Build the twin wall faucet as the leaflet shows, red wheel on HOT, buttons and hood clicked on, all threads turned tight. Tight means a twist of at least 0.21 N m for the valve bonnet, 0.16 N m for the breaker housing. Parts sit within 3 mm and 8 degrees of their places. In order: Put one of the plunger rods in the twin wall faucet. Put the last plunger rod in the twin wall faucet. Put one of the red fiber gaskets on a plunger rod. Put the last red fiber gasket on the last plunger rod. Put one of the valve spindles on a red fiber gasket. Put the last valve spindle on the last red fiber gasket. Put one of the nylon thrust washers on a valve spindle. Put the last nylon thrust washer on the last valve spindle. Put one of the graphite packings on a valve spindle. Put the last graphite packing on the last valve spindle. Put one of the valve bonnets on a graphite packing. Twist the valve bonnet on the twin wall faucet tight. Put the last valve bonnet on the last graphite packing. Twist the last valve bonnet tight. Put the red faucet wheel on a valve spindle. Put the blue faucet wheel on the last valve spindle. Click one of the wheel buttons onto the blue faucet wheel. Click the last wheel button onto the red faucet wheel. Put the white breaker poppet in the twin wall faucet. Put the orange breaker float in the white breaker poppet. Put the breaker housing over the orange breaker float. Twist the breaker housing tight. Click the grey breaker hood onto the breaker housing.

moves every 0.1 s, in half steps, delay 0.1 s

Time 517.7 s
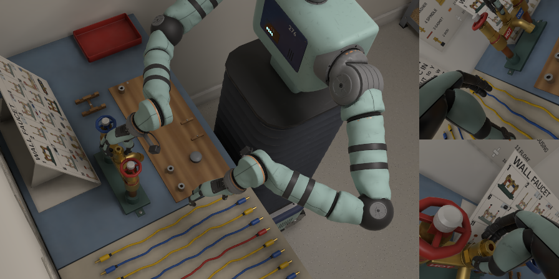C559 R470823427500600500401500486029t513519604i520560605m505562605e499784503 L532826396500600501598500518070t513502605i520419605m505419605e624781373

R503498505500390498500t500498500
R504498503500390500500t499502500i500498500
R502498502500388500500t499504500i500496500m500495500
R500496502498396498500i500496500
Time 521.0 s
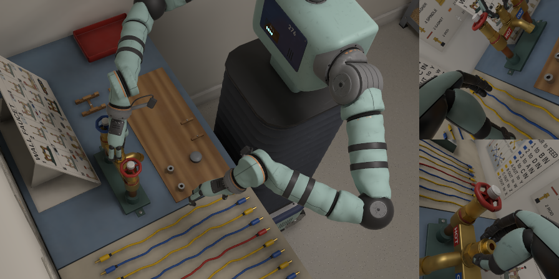C559 R471823427500600500472500404021t514523604i520555605m505557605e486780523 L532826396500600501598500518070t513502605i520419605m505419605e624781373

R500496502500608500500t501526490i497488496m499487495
R500496502500610500500t501522492i498490497m499489496
R500496502500610500500t501519494i498491498m499490497
R499496504502610502500t500510498i499495499m500495499e553496411
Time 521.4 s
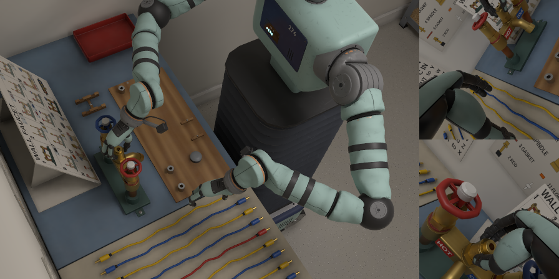C559 R470823427501600499412501452021t513522604i520555605m505557605e490781514 L532826396500600501598500518070t513502605i520419605m505419605e624781373

R499494504502610502500t500501500i500500499m501500500
R501496504502584500500t500500499i500501500m500501500
R505496505502538500500t501500499i500502500m500502500
R503496505500484502500t501499499i500502500m500502499
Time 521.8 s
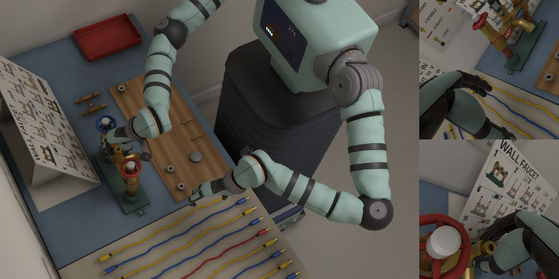C559 R470823427501600499404501526025t512520605i521556605m506558605e502780496 L532826396500600501598500518070t513502605i520419605m505419605e624781373

R501498504500432502500t501498500i500503500m500502500
R503498507500402500500t500497500i500503500m500503500e440504582
R503498507500390498500m500502500
R501498504500388498500m500499500
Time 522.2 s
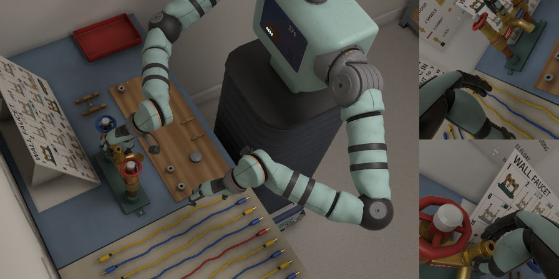C559 R470823427500600500401500487029t513518604i521559605m506561605e495781506 L532826396500600501598500518070t513502605i520419605m505419605e624781373

R502498502500388500500m500499500
R502498502500390500500t500504500i499495500m499495500
R502496502498390498500m500495500
R500494502496414497500i500495500m500495500
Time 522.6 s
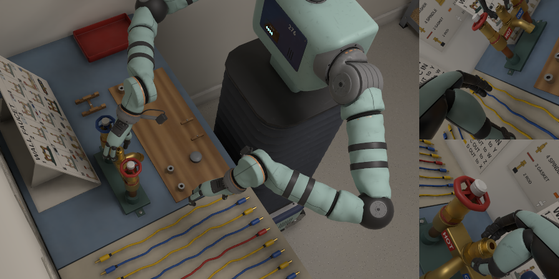C559 R471823427499600501444501417030t513518604i520559605m506560605e487779520 L532826396500600501598500518070t513502605i520419605m505419605e624781374

R498494502496460499500t500503501i500501500m500501500
R499496504498514500500t500507499i499496499m500496499
R501496504500568498500t501524492i498488496m499489495
R502496502500600498500t503536483i497480493m499481491
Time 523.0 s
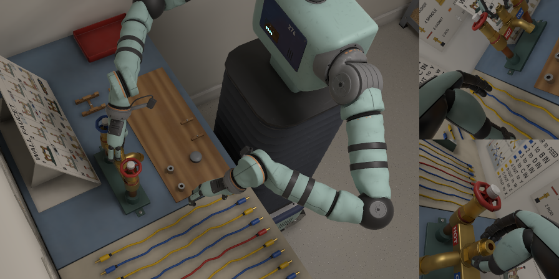C559 R470823427500600500473500404025t513520605i520557605m506558605e486778523 L532826396500600501598500518070t513502605i520419605m505419605e624781373

R502496500498608500500t503530487i498483494m499484493
R500496502500610502500t504531486i498482494m499483493
R500496502500610502500t504532485i498482493m499483492
R500494502500610502500t502517494i498491497m500491497e553498411
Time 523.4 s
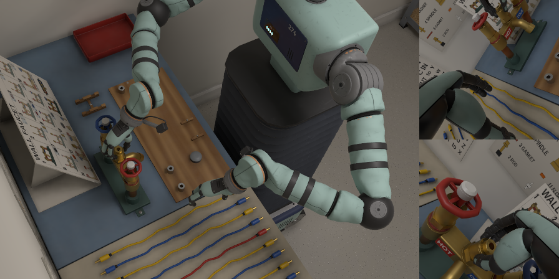C559 R470823427501600500412501452021t513523604i520556605m505557605e490780514 L532826396500600501598500518070t513502605i520419605m505419605e624781373

R500494502502610500500t499500500i499500500m501500500
R502496502502586500500t500499500i499502500m501501500
R503496505502540502500i500503500m500502500
R503496505502484502500t501499500i500503500m500502500
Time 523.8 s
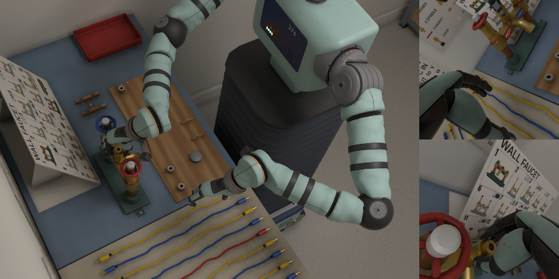C559 R470823427501600499404501526025t511520604i520557605m505558605e502779496 L532826396500600501598500518070t513502605i520419605m505419605e624781373

R503496505500432502500t501498500i500503500m500503500
R501496506500402500500e438506583
R501498506500392500500t500498500
R501498504500390500500m500499500
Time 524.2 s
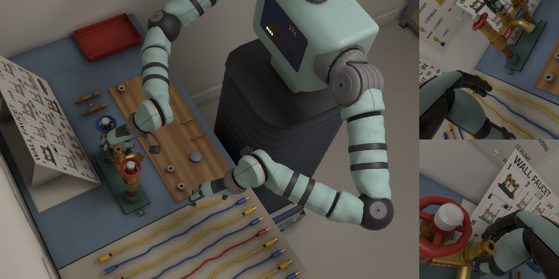C559 R470823427500600500401500486029t512519604i520560605m505561605e495780506 L532826396500600501598500518070t513502605i520419605m505419605e624781373

R502498502500388498500m500499500
R502496502500390498500t500505500i500495500m500495500
R502496502498390498500t500505500m500495500
R498494502496414499500i500495500m500495500
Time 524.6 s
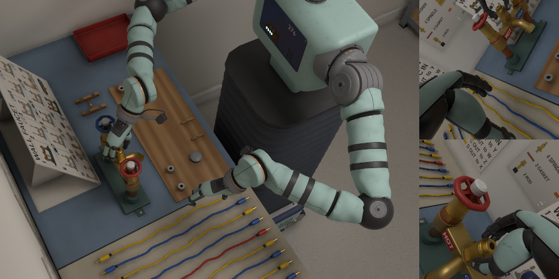C559 R471823427500600501444501417029t512519604i520560605m505560605e486779521 L532826396500600501598500518070t513502605i520419605m505419605e624781373

R498494502496460499500t501506499m500496499
R500496502498516498500t502524492i499490497m500490496
R502496502500568498500t503535484i498484494m500485493
R502496502500598500500t502528489i498488496m500488495
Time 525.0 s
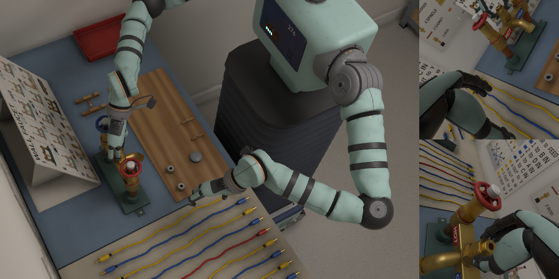C559 R470823427500600500472500404023t513521604i520556605m505557605e485778523 L532826396500600501598500518070t513502605i520419605m505419605e624781373

R502496500498608500500t503529488i497485495m499485494
R500496500500610500500t504529488
R500496502500610502500e539500419
R500494502500610502500t501516495i499492498m501492497
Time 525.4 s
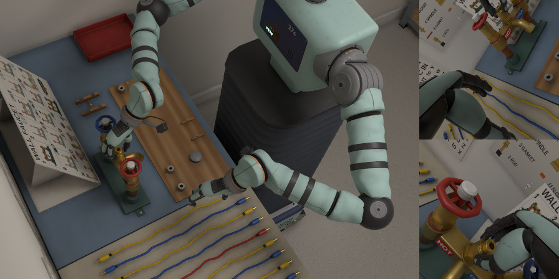C559 R470823427501600500412501452021t512523604i520556605m504557605e489779514 L532826396500600501598500518070t513502605i520419605m505419605e624781373

R500494502502610500500t499500500i501500500m501500500
R501496504502584500500t499500500i501501500m501502500
R503496505502540502500t501500500i500502500m500502500
R503496505502486502500t501499500i500503500m500502500
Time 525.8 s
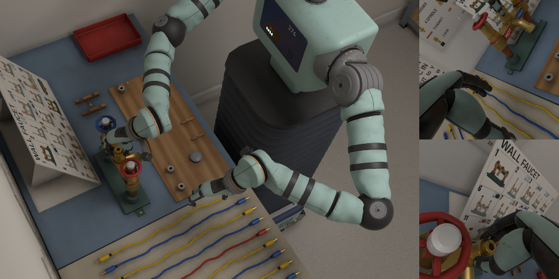C559 R470823427501600499403501526025t511520605i521557605m505558606e501778496 L532826396500600501598500518070t513502605i520419605m505419605e624781373

R501496504500432500500t501498500i500503500m500503500
R501496506500402500500i500503500m500503500e438502581
R501498506500392500500i500501500m500501500
R501498504500388498500t500498500
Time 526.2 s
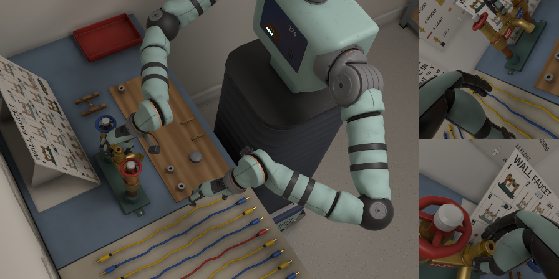C559 R470823427500600500401500486030t512519604i521560605m505562606e494779506 L532826396500600501598500518070t513502605i520419605m505419605e624782373

R502496502500388498500t500499500
R502496502498390500500t500505500i499495500m501494500
R500496502498390500500
R498494502496416499500i500495500m500494500
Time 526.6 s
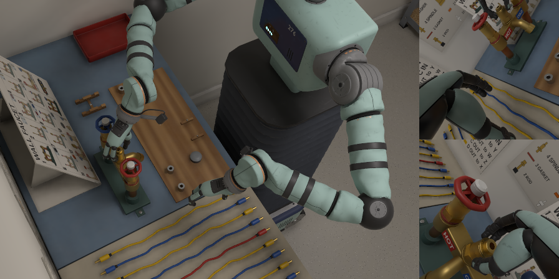C559 R471823427500600501444501417029t512519605i520560605m505561606e486778521 L532826396500600501598500518070t513502605i520419605m505419605e624781373

R498494502496460499500t501508498i500496499m500496498
R500496502498514498500t502524491i499490496m499490495
R502496502500568498500t503536483i497483494m499484492
R502496502500598500500t503533485i498485495m499485493
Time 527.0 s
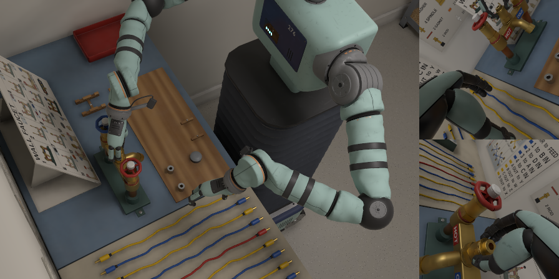C559 R470823427500600500472500404022t513521604i520556605m505557605e485777523 L532826396500600501598500518070t513502605i520419605m505419605e624781373

R500494500498608500500t503533484i497483494m500483492
R500494502500610500500t503532486i498483494m500483493
R500494502500610500500t503529488i498485495m499485494e541500419
R500494502500610502500t501516495i499492498m499492497
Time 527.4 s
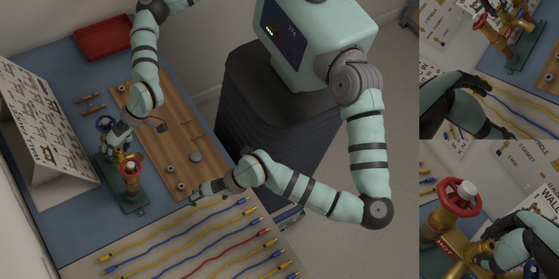C559 R470823427501600500412501452021t513523604i520556605m506557605e489778514 L532826396500600501598500518070t513502605i520419605m505419605e624781373

R500494502502610502500t501500500i499501500m499500500
R501494504502584500500t501500500i499502500m501501500
R503496505502540500500t501500500i500503500m500502500
R503496505502486502500t501499500i500502500m500502500
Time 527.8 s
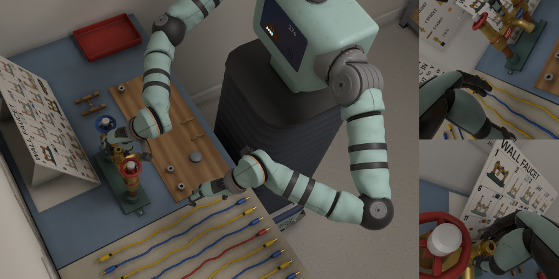C559 R470823427501600499403501526025t512520605i520557605m505559605e501777496 L532826396500600501598500518070t513502605i520419605m505419605e624781373

R501496504500432502500i500503500m500502500e452504557
R501498506500400500500t500498499m500503499
R501498506502390498500i500501500m500501499
R501498504500390498500
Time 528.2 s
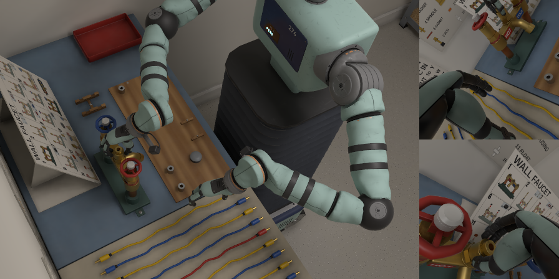C559 R470823427500600500401500486029t513519604i520560605m505561605e493778506 L532826396500600501598500518070t513502605i520419605m505419605e624781373

R502498502498390500500t500498500m500499500
R502496502498390500500t500503501i500496500m500496501
R501496504500390498500
R500496502498414498500i500496500m500496500
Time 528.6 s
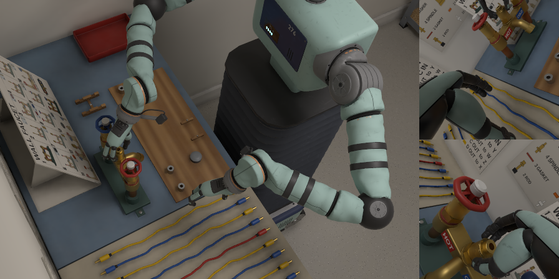C559 R471823427499600501444500417029t513518604i520560605m505561605e486777521 L532826396500600501598500518070t513502605i520419605m505419605e624781373

R498494500494460499500t500501500i499500500m500499500
R500496502496490499500t501517495i499493498m500493497
Rt503532487i498485495m500485494
Rt505541479i498480493m499481491
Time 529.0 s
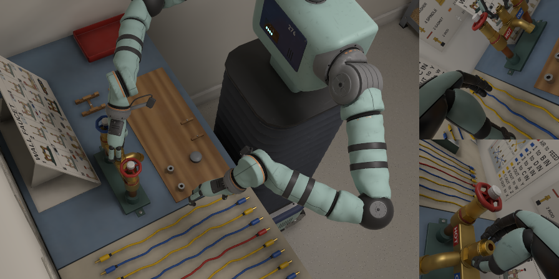C559 R470823427500600499480499402024t513520605i520556605m505557605e485777523 L532826396500600501598500518070t513502605i520419605m505419605e624781373

R500496502500524500500t504538480
R502496502502570498500t504538481
R500496502500600498500t503533484i496484494m501483493
R500496502500608500500t502528488i496487495m501486494
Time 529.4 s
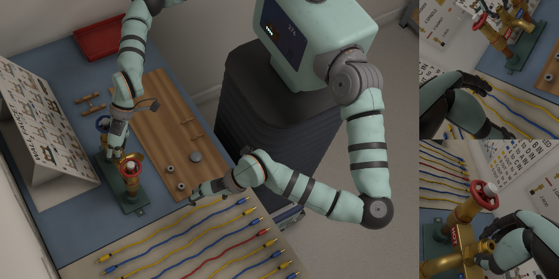C559 R471823427501600500457501410019t514523604i522554605m503557605e485776522 L532826396500600501598500518070t513502605i520419605m505419605e624781373

R500496502500610502500t502523492i496490497m501489496e529500434
R500496502500610502500t501518495i497492498m500491497
R499496504500610500500t500509498i499496499m501495499
R501496504502610500500t500501500i501499500m501500500
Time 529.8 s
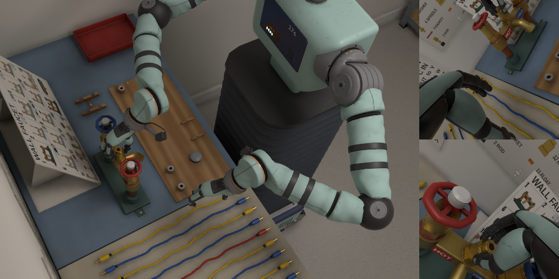C559 R470823427501600499404500472021t514522604i521555605m504557605e491777509 L532826396500600501598500518070t513502605i520419605m505419605e624781373

R503496505502584502500t500500499i501500500m500501500
R503498505502538502500t500500499i500501500m500502500
R503498505502484500500t501500499i500502499m499502499
R503496505500432500500t501498500i500503500m500502500e452504557
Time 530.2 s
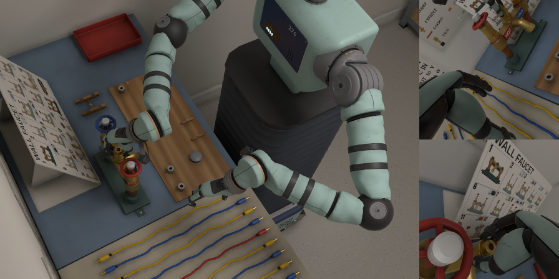C559 R470823427500600499405500530025t513520604i522556605m505559605e501776495 L532826396500600501598500518070t513502605i520419605m505419605e624781373

R501498506500400500500t500496500i499505500m500504500
R501498506500390500500i499504500
R501498504500390498500t499499500i499502500m501500500
R502498502500390498500i499500500
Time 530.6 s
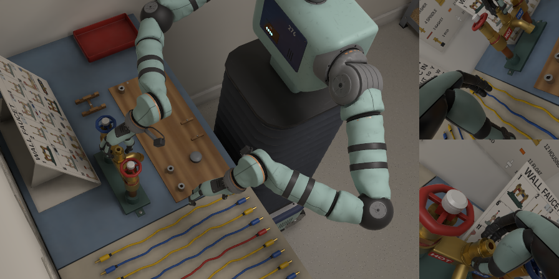C559 R470823427500600500406500466032t513517604i521561605m505563605e490777511 L532826396500600501598500518070t513502605i520419605m505419605e624782373

R502496502498390498500t499505500i499496500m500495500
R502494502498390498500m500495500
R498494502496416499500i500496500m500495500e492490515
R498494502496460499500t500503501i500496501m500501500
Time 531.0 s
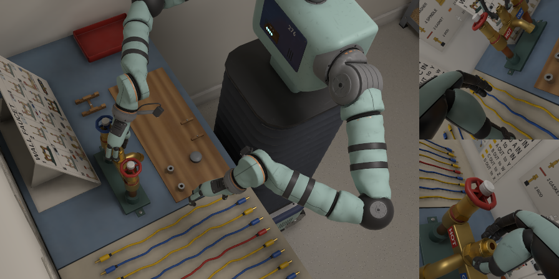C559 R471824427500600501463501407026t512520604i520559605m505560605e485776522 L532826396500600501598500518070t513502605i520419605m505419605e624781373

R500496502498514500500t501515496i499494498m500494497
R502496502500568498500t503530488i498486495m499486494
R502496502500598498500t505539479i497482492m499481491
R502496500498608500500t505536482
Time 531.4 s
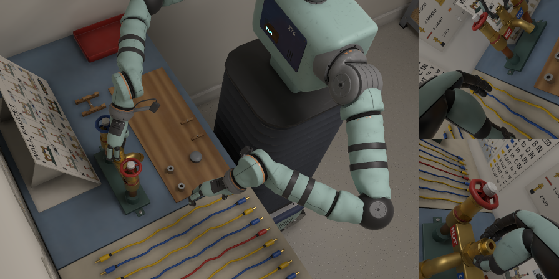C559 R470823427501600501457501410022t512523604i520557605m505558605e484775522 L532826396500600501598500518070t513502605i520419605m505419605e624781373

R500496500500610502500t505536482i497480493m499480492
R500496500502610502500t505534483m500481492
R500494502500610502500t502519493i499490497m501490497
R500494502500610500500t500501500i500501500m501501500
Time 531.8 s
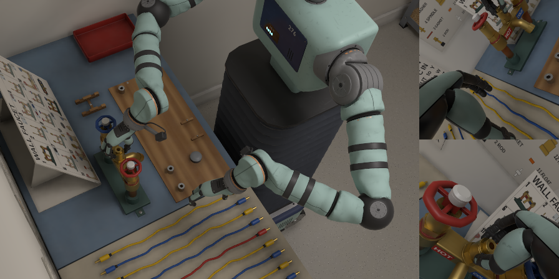C559 R470824427501600500404501471021t512523604i519556605m503556605e490776509 L532826396500600501598500518070t513502605i520419605m505419605e624781373

R502496502502584500500t500500499i500502500m500502500
R503496505502540502500t501500500i500503500m500502500
R503496505502486502500t501500500i500502500m500502500
R501496504500432500500t501499500i500502500m500502500e455502556
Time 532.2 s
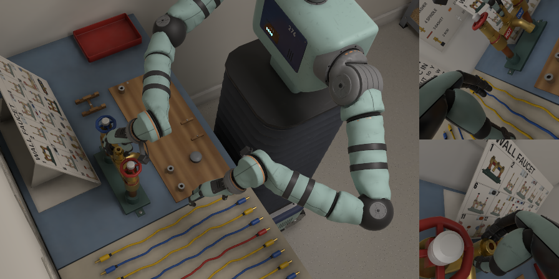C559 R470823427500600499405500530026t512521604i520559605m505560605e501775495 L532826396500600501598500518070t513502605i520419605m505419605e624781373

R501498506500400500500m500502499
R501498506500390500500m500500499
R501498504500390498500i500499500m500498500
R502498502500390498500
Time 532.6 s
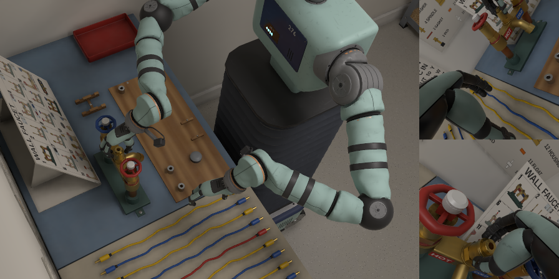C559 R470823427500600500406500465029t513519604i520560605m505561604e490776510 L532826396500600501598500518070t513502605i520419605m505419605e624781373

R502496502498390500500t500504500i500496500m501497501e473486554
R502496502498390498500i500496500m501496500
R498494502496416499500i500496500m500501500
R498494502496460499500t501514496i499494498m499493497
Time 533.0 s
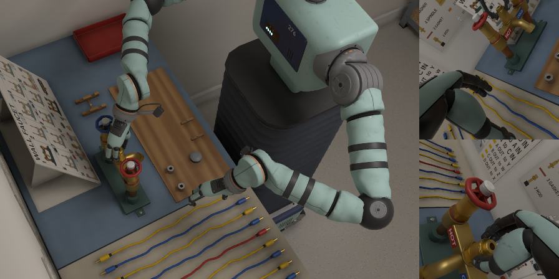C559 R471824427500600502463501407025t513521604i520558605m506559606e484774522 L532826396500600501598500518070t513502605i520419605m505419605e624781373

R500496502498510498500t502531488i498487496m499486494
R500496502500554498500t504541478i498481493m499480491
R500496502500580500500i498481493
R500496502498588500500i497480492m500480491
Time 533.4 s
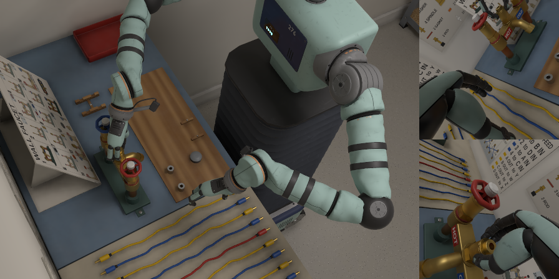C559 R471823427500600500461501408021t514523604i520556605m505557604e484773522 L532826396500600501598500518070t513502605i520419605m505419605e624781373

R498496502498590500500t503536481i497482493m501481492
R498496502500590500500t502533484i498483494m500483493
R500496502500590500500t501518494i499491498m499491497
R500496502500590500500t501501500i499500500m499500500
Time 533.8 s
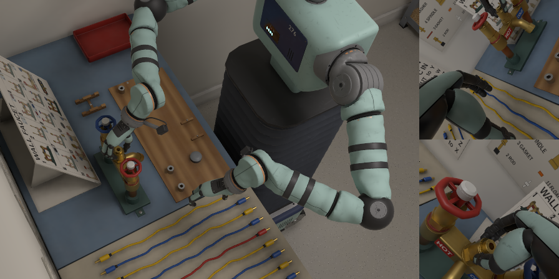C559 R470824427501600500412500453021t513523604i521556605m507558605e488775514 L532826396500600501598500518070t513502605i520419605m505419605e624781373

R499496504502570500500t502500500i499502500m499501500
R501496504502532502500t503500500i499503500m499501500
R503496505500508502500t502500500i500502500m499502500
Rt502499500i500503500m499502500
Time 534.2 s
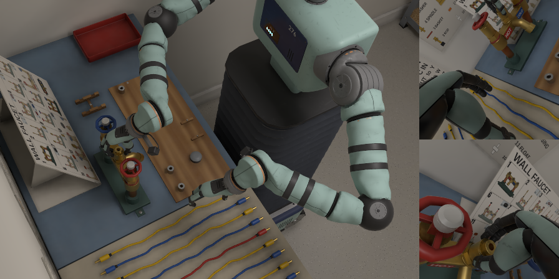C559 R470823427500600500400500500025t512520605i520558605m505559605e494775503 L532826396500600501598500518070t513502605i520419605m505419605e624781373

R501498504t501498499i500503500m499503500
R502500502t501493499i500505500m500505500
R502506502t500493500i500506500m501506500
R502512502t499494500i500504500m501503500
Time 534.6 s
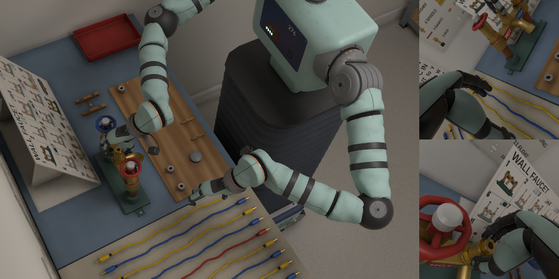C559 R470824427500600500400500500032t514518604i520562605m504563605e495775502 L532826396500600501598500518070t513502605i520419605m505419605e624781373

R502516502
R501514504t499499500
R501512504
R502508502500476500500
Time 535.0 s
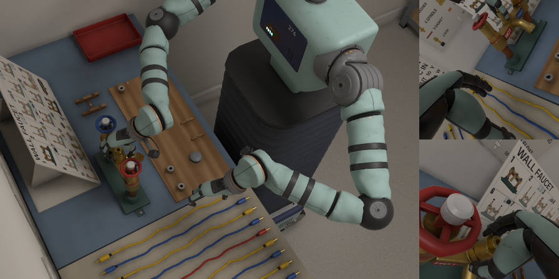C559 R470827427500600500400500500041t513512604i520565605m505566605e495777502 L532826396500600501598500518070t513502605i520419605m505419605e624781373

R502502502500434500500e466496549
R499498504500408500500
R499498506498398498500
R501496504498396498500
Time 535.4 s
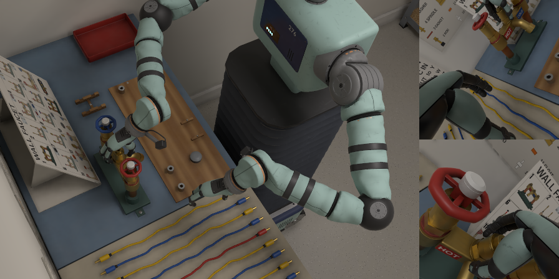C559 R471829427500600501409500459041t513512604i520566605m505566605e490777511 L532826396500600501598500518070t513502605i520419605m505419605e624781373

R501496504498396500500
R500496502498396500500
R500494502498398500500
R500494502496420499500
